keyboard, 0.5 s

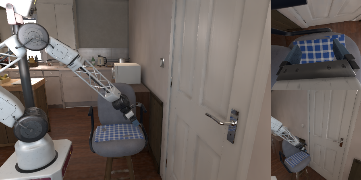R 3 524 1111, 56 82 12, 20 0 -98, 94. Camera 1329, 0 25 97, 100 -1 0

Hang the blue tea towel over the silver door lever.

> d9 f40 w1 e1
